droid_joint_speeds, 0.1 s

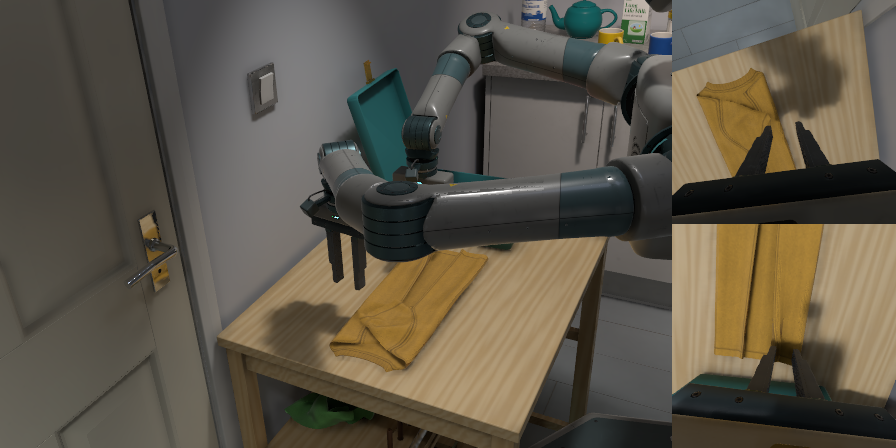R joints 100 36 -117 115 -91 68 2, 532 -175 46, -1 0 -100, 97 -26 -1, 30. L joints 90 23 -97 89 90 -83 -47, 646 86 89, -1 0 -100, 92 -39 -1, 43. Torso joints 636. Base. Camera 311 1248 858, 26 -85 -47, -96 -25 -7

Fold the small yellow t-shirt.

[-0.09, -0.03, -0.01, -0.08, -0.05, -0.04, -0.02, 0.80, -0.01, -0.03, 0.01, 0.02, -0.01, -0.01, -0.19, 0.69, 0.000, 0.000, 0.000, 0.00]
